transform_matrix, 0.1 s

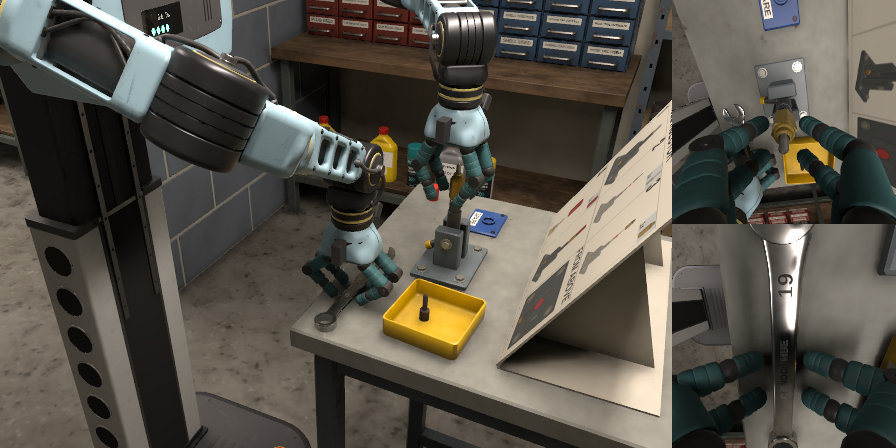R 366 14 -7, 0 0 -100, 100 -1 0, 30, tips 19 -23 109, 19 23 109, -19 23 109, -19 -23 109. L 472 131 142, 0 -1 -100, 98 -20 0, 27, tips 19 22 131, 19 -22 131, -19 -21 131, -19 21 131. Base. Camera 682 -688 575, -38 77 -51, 90 43 -1
right matrix: 0.013 1.000 0.000 0.366 1.000 -0.013 0.002 0.014 0.002 0.000 -1.000 -0.007; gripper: 0.030; thumb: 0.019 -0.023 0.109; index: 0.019 0.023 0.109; middle: -0.019 0.023 0.109; ring: -0.019 -0.023 0.109
left matrix: 0.204 0.979 0.000 0.472 0.979 -0.204 -0.006 0.131 -0.006 0.001 -1.000 0.142; gripper: 0.027; thumb: 0.019 0.022 0.131; index: 0.019 -0.022 0.131; middle: -0.019 -0.021 0.131; ring: -0.019 0.021 0.131
base: 0.000 0.000 0.000

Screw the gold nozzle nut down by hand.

right matrix: 0.013 1.000 0.000 0.366 1.000 -0.013 0.001 0.013 0.001 0.000 -1.000 -0.007; thumb: 0.019 -0.023 0.110
left matrix: -0.337 0.941 0.002 0.482 0.941 0.337 -0.006 0.131 -0.006 0.000 -1.000 0.142; gripper: 0.028; index: 0.019 -0.023 0.131
